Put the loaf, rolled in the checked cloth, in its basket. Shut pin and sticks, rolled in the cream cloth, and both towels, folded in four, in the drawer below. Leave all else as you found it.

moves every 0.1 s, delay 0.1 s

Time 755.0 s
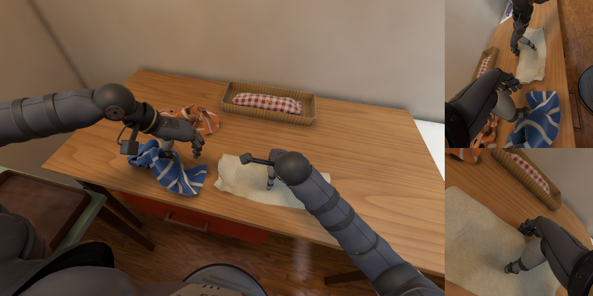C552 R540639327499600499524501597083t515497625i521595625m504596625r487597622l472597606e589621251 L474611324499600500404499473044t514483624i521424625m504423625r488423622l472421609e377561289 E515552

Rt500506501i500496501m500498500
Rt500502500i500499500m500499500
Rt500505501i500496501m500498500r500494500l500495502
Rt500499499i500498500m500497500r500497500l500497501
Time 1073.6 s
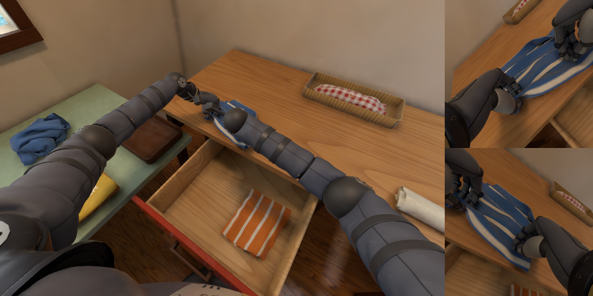C552 R518640369492599511557496582000t515543625i521555626m504553625r488550622l472550610e566597287 L490640394511599494420505441000t517457622i520442625m504444624r487444621l473444609e425590317 E515552

Ri500493499m500495500 Lr500502500l500501500
Ri500493498m500495500 Lm501505498
Rt501515495i499493497m500498498 Lt501479490i499516494m500505498r500503500l500501500
Rt502526490i498488495m501496497 Ll500501500
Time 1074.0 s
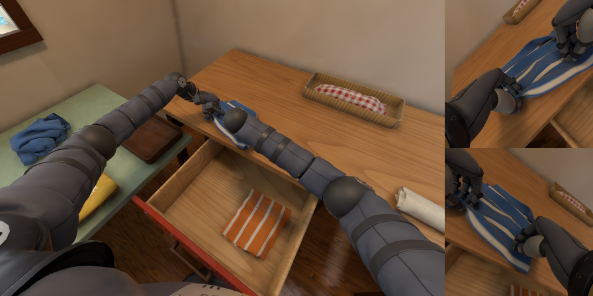C552 R518640369492599511557496582000t515542626i522552626m504548625r488547621l473549609e566597287 L490640394511599494420505441000t517458622i521442625m505444624r487445622l473445609e425590317 E515552

R500504500i498488495l500501500 Lt501478490r501504498
R501501500t502513495i500492497m500500499r500503500l499504500e503497501 Lm500505498r501504498
R500498500t501498499i501497498m500505501r500507500l500503499e504494503 L499505500l500501500
R501495501t500486500i500506499m500510501r500510500l499510500 Lr500501500
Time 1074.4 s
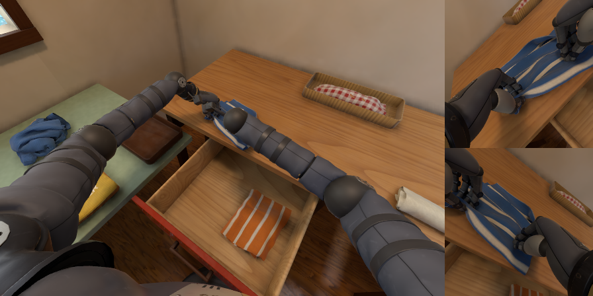C552 R518640368492599510557496582000t515547624i521555627m504549624r488549621l472551609e566597287 L490640394511599494420505441000t517457622i522442626m504444624r488448620l473446609e425590317 E515552

R499492500500499500500t500492500i499501499m500506501r500506500l500506500 Lr500501500
R497492498501498499500t500487500i500509500m500511501r500510500l500512500
R495492496502498497500t500494500i500504500m500505500r500506500l500506500
R493494494502498497500t500488500i500511500m500512500r500510500l500510500
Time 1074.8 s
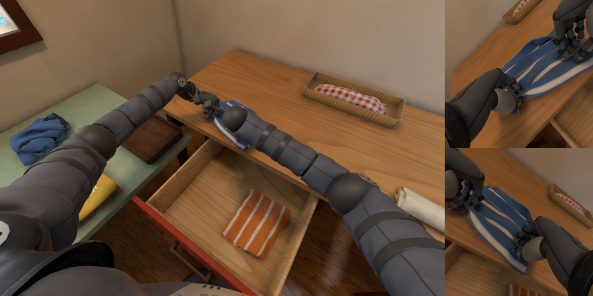C552 R517637368493599511555494583010t515535624i521560625m504560625r488560621l472561609e567595288 L490640394511599494420505441000t517457622i522442626m504444624r488449621l473446609e425590317 E515552

R491495494502498498500t500495500i500504500m500504500r500504500l500505500
R492497495502498498500t500489500i500510500m500510500r500511500l500511500e500497502
R495500497502498498500t500491500i500508500m500508500r500509500l500509500e502494503
R498507499t500493500e502496502
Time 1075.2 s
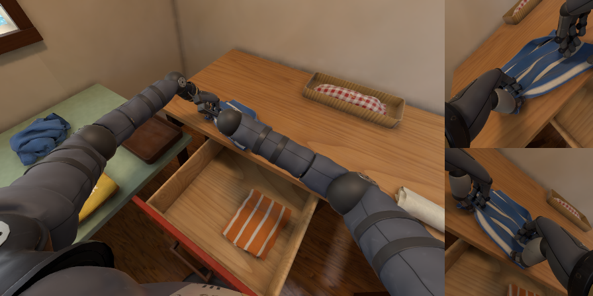C552 R514634365496599514552490584030t515524624i521570626m504570625r488570621l472572609e567595288 L490640394511599494420505441000t517457622i522442626m504444624r488449621l473446609e425590317 E515552

R500512500e501499500
R501514501
R501512502
R501509502
